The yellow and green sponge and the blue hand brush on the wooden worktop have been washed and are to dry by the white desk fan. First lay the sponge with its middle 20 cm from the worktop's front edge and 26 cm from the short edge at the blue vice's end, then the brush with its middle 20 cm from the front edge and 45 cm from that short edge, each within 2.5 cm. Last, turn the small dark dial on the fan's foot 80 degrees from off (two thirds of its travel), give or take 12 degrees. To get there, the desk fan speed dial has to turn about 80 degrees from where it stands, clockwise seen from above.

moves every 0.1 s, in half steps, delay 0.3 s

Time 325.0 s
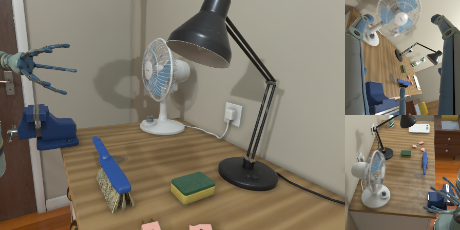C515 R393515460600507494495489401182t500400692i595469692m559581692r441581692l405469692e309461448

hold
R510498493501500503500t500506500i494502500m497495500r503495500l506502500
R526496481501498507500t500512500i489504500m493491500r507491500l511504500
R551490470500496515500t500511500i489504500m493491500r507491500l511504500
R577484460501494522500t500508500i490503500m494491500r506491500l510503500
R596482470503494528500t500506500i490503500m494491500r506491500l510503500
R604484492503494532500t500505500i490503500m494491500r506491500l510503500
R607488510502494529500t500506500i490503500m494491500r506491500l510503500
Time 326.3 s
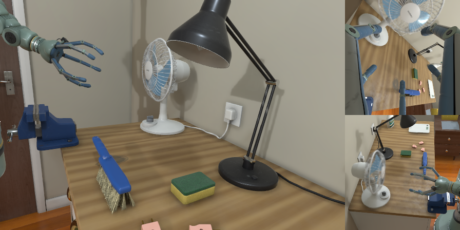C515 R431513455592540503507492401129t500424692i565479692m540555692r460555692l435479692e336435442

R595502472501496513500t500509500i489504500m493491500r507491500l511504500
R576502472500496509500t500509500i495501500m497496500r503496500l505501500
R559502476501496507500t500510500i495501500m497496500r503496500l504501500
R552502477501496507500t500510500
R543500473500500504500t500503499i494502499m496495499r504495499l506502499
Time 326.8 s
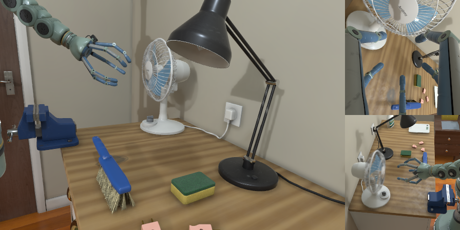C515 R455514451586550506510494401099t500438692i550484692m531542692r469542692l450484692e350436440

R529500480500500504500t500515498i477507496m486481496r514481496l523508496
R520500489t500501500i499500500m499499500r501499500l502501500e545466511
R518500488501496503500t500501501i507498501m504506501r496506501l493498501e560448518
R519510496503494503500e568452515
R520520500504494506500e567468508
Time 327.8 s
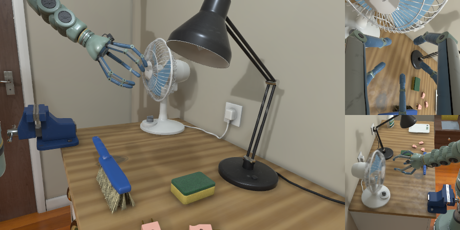C515 R471515442582556508513496401085t500451692i547485691m529540691r471540691l453485691e371432439

R573510425501496512500
R569512414501496512500
R558512410502496510500
R551514404501496512500
R540514415502496510500e603478377
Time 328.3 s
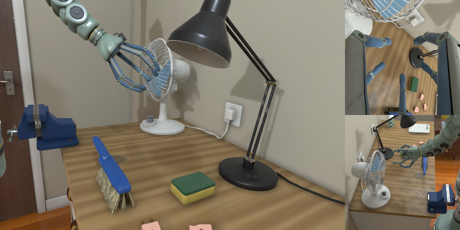C515 R484517429578562510515497401086t500451692i547485691m529540691r471540691l453485691e396423430

R523512438501498507500e587480372
R510510458500498504500e571490370
R509508465500498504500e557502361
R510506463500498504500e544516356
R508508462500496504500e528528357
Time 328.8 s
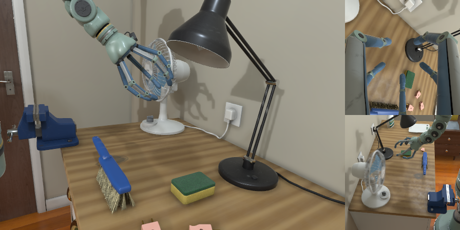C515 R494521408572568513517500401086t500451692i547485691m529540691r471540691l453485691e425416401

R505512459501496507500e513542353
R502512455501496507500e497548363
R501512452501496507500e490540390
R499514453501496507500e488524423
R500518445502496510500e492506439
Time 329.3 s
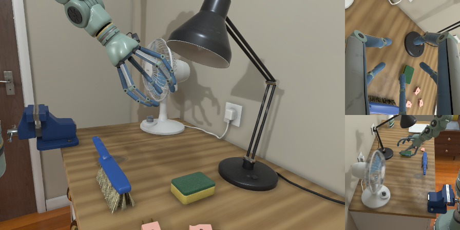C515 R496523398568572513518501402086t500451692i547485691m529540691r471540691l453485691e434421364

R501530424502496516500e497496442
R506542407500494520500e510492448
R518554405501494522500e526496457
R529560414502494525500
R545562424503494523500
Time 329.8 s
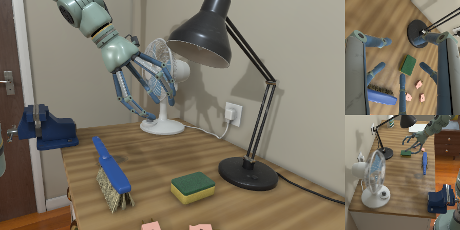C515 R496531379559579517522505403086t500451692i547485691m529540691r471540691l453485691e433426340

R557560431500496520500
R557558440499496517500
R549548454501496513500
R535534470500498509500
R521518483
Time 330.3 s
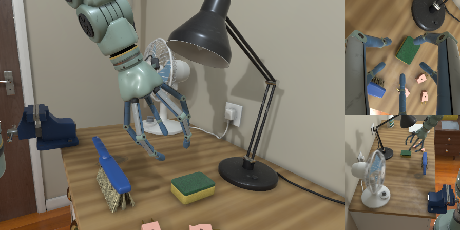C515 R505547361542588521525511404086t500451692i547485691m529540691r471540691l453485691e445430336

R507508494e514504508
Re507498505
R498500499500500500500
hold
hold
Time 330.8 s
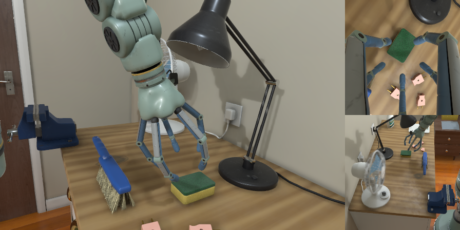C515 R511553355536591522526513404086t500451692i547485691m529540691r471540691l453485691e456437338

R502514501
R504528506
R509546510
R510558513
R509558509
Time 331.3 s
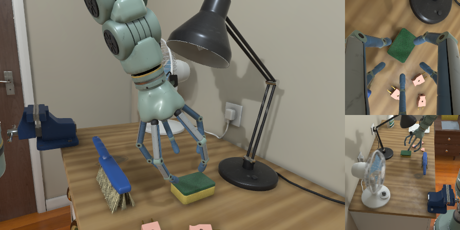C515 R511555355536590523526513404086t500451692i547485691m529540691r471540691l453485691e456438338

R511544505
R505532504
R503522503t500503500i497501500m498498500r502498500l503501500
R504512502t500509500i492503500m495493500r505493500l508503500
Rt500513500i489504500m493490500r507490500l511504500
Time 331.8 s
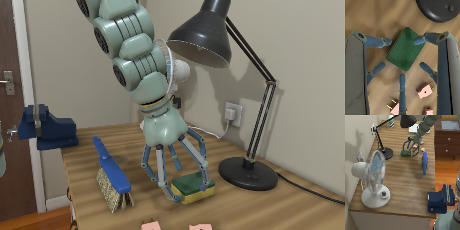C515 R514568357536591523526514404086t500451692i547485691m529540691r471540691l453485691e460450341

R502502501t500512500i489504500m493490500r507490500l511504500
R500502500t500504499i495502499m497496499r503496499l505502499
R500502500t500509497i489504497m493490497r507490497l512504497
R500500500t500514497i484505496m489485496r511485496l517506496
R496486498t500513497m490486496r510486496l516505496
